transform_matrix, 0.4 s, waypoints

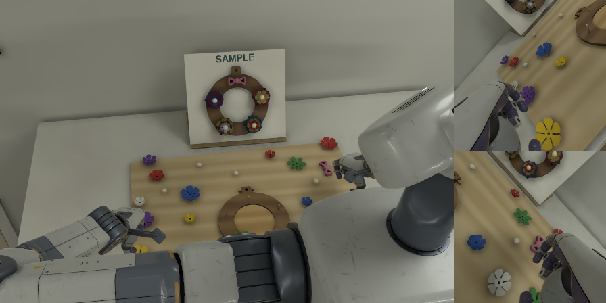R 485 -153 61, 0 0 -100, 97 25 0, 28, tips 16 17 106, 16 77 108, 6 44 75, -10 40 66, -21 39 59. L 385 401 68, 0 0 -100, -96 28 0, 27, tips 16 -17 106, 16 -76 108, 6 -44 74, -10 -40 66, -21 -39 60. Base. Camera -257 317 1006, 69 -13 -71, -16 -99 3
right matrix: -0.246 0.969 0.000 0.485 0.969 0.246 0.000 -0.153 0.000 0.000 -1.000 0.061; gripper: 0.028; thumb: 0.016 0.017 0.106; index: 0.016 0.077 0.108; middle: 0.006 0.044 0.075; ring: -0.010 0.040 0.066; little: -0.021 0.039 0.059
left matrix: -0.283 -0.959 0.003 0.385 -0.959 0.283 -0.004 0.401 0.003 -0.004 -1.000 0.068; gripper: 0.027; thumb: 0.016 -0.017 0.106; index: 0.016 -0.076 0.108; middle: 0.006 -0.044 0.074; ring: -0.010 -0.040 0.066; little: -0.021 -0.039 0.060
base: 0.000 0.000 0.000

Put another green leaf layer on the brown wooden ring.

right matrix: -0.246 0.969 0.000 0.485 0.969 0.246 0.001 -0.153 0.001 0.000 -1.000 0.061; thumb: 0.015 0.017 0.106; ring: -0.010 0.040 0.067; little: -0.021 0.039 0.060
left gripper: 0.051; thumb: 0.016 0.001 0.124; index: 0.014 -0.099 0.125; middle: 0.006 -0.044 0.073; ring: -0.010 -0.040 0.065; little: -0.021 -0.039 0.059
